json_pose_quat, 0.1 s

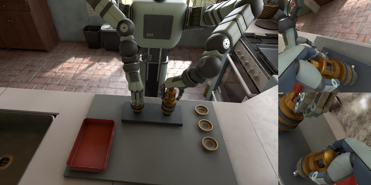R 501 -70 111, 0 -1 -100, 95 32 0, 43, tips 12 12 105, 17 68 105, 3 67 105, -10 67 102. L 504 65 138, 0 0 -100, 35 94 0, 43, tips 12 -12 105, 18 -69 106, 3 -68 106, -10 -67 103. Base. Camera 994 -29 610, -73 -5 -69, -8 100 1
{"right": {"position": [0.501, -0.070, 0.111], "rotation": [0.002, 0.582, 0.813, -0.002], "gripper": 0.043, "thumb": [0.012, 0.012, 0.105], "index": [0.017, 0.068, 0.105], "middle": [0.003, 0.067, 0.105], "ring": [-0.010, 0.067, 0.102]}, "left": {"position": [0.504, 0.065, 0.138], "rotation": [0.000, -0.180, -0.984, 0.001], "gripper": 0.043, "thumb": [0.012, -0.012, 0.105], "index": [0.018, -0.069, 0.106], "middle": [0.003, -0.068, 0.106], "ring": [-0.010, -0.067, 0.103]}, "base": [0.000, 0.000, 0.000]}

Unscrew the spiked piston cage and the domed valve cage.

{"right": {"position": [0.503, -0.070, 0.111], "rotation": [0.002, 0.732, 0.681, 0.000], "gripper": 0.036, "thumb": [0.013, 0.017, 0.105], "index": [0.018, 0.068, 0.105], "middle": [0.003, 0.062, 0.105], "ring": [-0.010, 0.063, 0.102]}, "left": {"position": [0.504, 0.064, 0.138], "rotation": [0.000, -0.368, -0.930, 0.002], "gripper": 0.034, "thumb": [0.012, -0.016, 0.105], "index": [0.018, -0.064, 0.106], "middle": [0.003, -0.062, 0.106], "ring": [-0.010, -0.063, 0.103]}}
